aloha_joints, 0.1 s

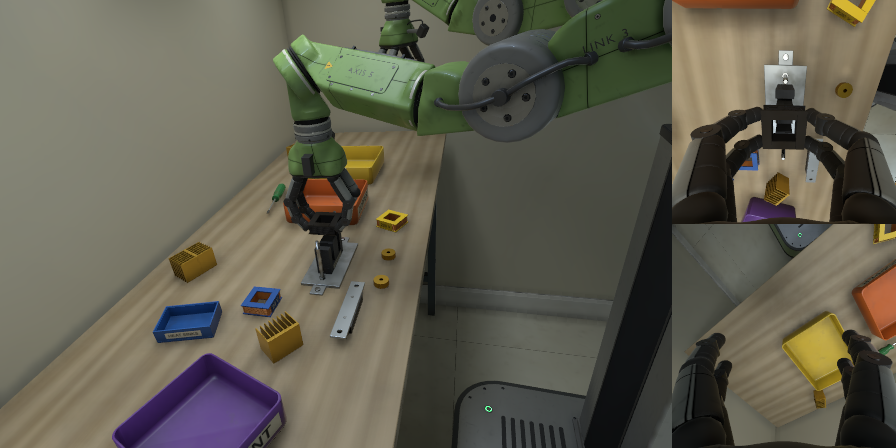R joints 36 -19 86 50 110 160 17, 408 -431 229, 0 0 -100, 55 84 0, 126, tips 18 -74 147, 18 74 147, -18 74 147, -18 -74 147. L joints -22 -19 73 45 42 -122 66, 460 41 97, 1 0 -100, -100 -3 -1, 44, tips 19 30 146, 18 -30 146, -18 -30 146, -18 30 146. Torso joints 781. Base. Camera 212 621 435, 32 -81 -49, -95 -31 -11
[-0.390, -0.339, 1.273, 0.793, 0.734, -2.127, 1.158, 0.35, 0.019, 0.030, 0.146, 0.018, -0.030, 0.146, -0.018, -0.030, 0.146, -0.018, 0.030, 0.146, 0.620, -0.339, 1.503, 0.876, 1.913, 2.791, 0.299, 1.00, 0.018, -0.074, 0.147, 0.018, 0.074, 0.147, -0.018, 0.074, 0.147, -0.018, -0.074, 0.147, 0.781, 0.000, 0.000, 0.000]

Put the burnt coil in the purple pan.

[-0.390, -0.351, 1.331, 0.780, 0.770, -2.187, 1.194, 0.23, 0.019, 0.009, 0.139, 0.018, 0.000, 0.135, -0.018, 0.000, 0.135, -0.018, 0.000, 0.135, 0.620, -0.340, 1.503, 0.877, 1.913, 2.790, 0.299, 1.00, 0.018, -0.074, 0.147, 0.018, 0.074, 0.147, -0.018, 0.074, 0.147, -0.018, -0.074, 0.147, 0.782, 0.000, 0.000, 0.000]
